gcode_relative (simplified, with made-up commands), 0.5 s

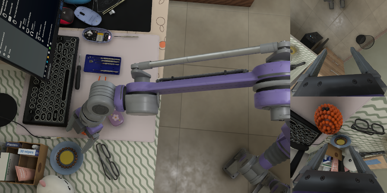R 496 -650 94, 52 -9 -85, 17 99 0, 73. L 489 -11 227, 0 0 -100, 0 100 0, 80. Camera 452 -414 1054, -20 -18 -96, -69 73 1

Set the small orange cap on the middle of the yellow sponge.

T1 G91 G1 X-118.7 Y8.5 Z15.5 A0.2 B0.1 C-0.2 S51.0
